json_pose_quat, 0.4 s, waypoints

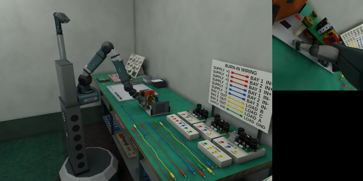R 440 -319 807, -3 -21 -98, 89 -44 6, 0, tips 104 27 80, 21 31 67, 5 34 74. Base. Camera -380 -1647 1527, 46 82 -33, 87 -50 -3
{"arm": {"position": [0.440, -0.319, 0.807], "rotation": [0.079, 0.847, 0.521, -0.068], "gripper": 0.000, "thumb": [0.104, 0.027, 0.080], "index": [0.021, 0.031, 0.067], "middle": [0.005, 0.034, 0.074]}, "base": [0.000, 0.000, 0.000]}

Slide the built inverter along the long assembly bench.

{"arm": {"position": [0.474, -0.333, 0.807], "rotation": [0.079, 0.840, 0.531, -0.078], "thumb": [0.103, 0.028, 0.081], "index": [0.021, 0.033, 0.071], "middle": [0.006, 0.036, 0.075]}, "base": [0.001, 0.000, 0.002]}
